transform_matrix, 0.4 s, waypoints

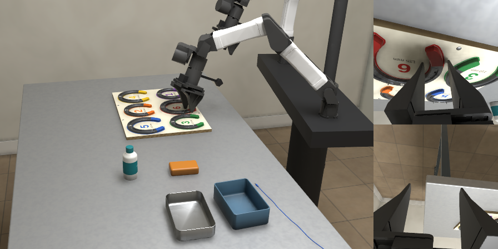R 352 -231 103, 38 7 -92, -19 98 0, 75. L 573 235 27, 37 22 -90, -53 85 -1, 36. Camera 748 1897 778, -9 -89 -44, -100 9 2
right matrix: -0.906 -0.190 0.379 0.352 -0.176 0.982 0.073 -0.231 -0.386 -0.001 -0.923 0.103; gripper: 0.075
left matrix: -0.762 -0.532 0.369 0.573 -0.483 0.847 0.223 0.235 -0.431 -0.009 -0.902 0.027; gripper: 0.036

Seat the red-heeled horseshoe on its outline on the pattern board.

right matrix: -0.905 -0.191 0.379 0.352 -0.176 0.982 0.073 -0.231 -0.386 -0.001 -0.922 0.103
left matrix: -0.782 -0.501 0.370 0.553 -0.454 0.865 0.213 0.237 -0.427 -0.001 -0.904 0.046; gripper: 0.075
